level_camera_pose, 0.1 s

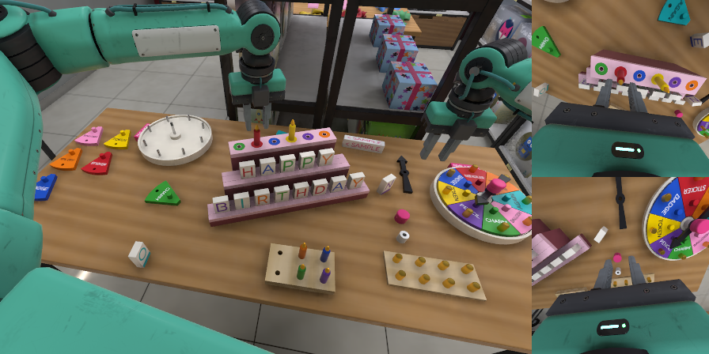R 389 408 441, 1 100 0, 99 -1 -15, 30. L -21 369 505, -3 100 3, 97 2 22, 30. Base. Camera 1389, 0 74 67, 100 0 0
R597602360501600500599499485030 L495592376497600503597502522030 B500500500

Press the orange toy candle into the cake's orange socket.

L497588370
